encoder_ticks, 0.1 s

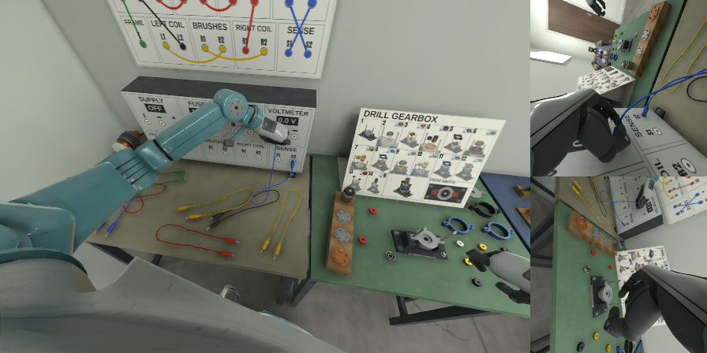R joints -8 30 25 130 52 -83 -51, 373 -371 164, 30 -26 -92, 66 75 1, 11, tips 18 28 106, 17 66 108, 6 43 74. L joints 50 33 -41 84 67 -58 -67, 595 174 181, 54 5 -84, -10 99 0, 0, tips 20 -38 105, 19 -53 107, 6 -45 63. Torso joints 406. Base. Head 21 51. Camera 105 27 618, 60 23 -77, 36 -93 0
1955,2386,2332,3522,2644,1105,1464,11,18,28,106,17,66,108,6,43,74,2620,2426,1576,3006,2816,1384,1283,0,20,-38,105,19,-53,107,6,-45,63,406,0,0,2048,2289,2623

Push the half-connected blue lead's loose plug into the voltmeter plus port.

1965,2388,2322,3513,2639,1105,1467,11,18,28,107,17,66,107,6,43,73,2651,2404,1580,2930,2845,1386,1216,0,22,-62,88,25,-29,88,6,-44,63,406,0,0,2048,2289,2623
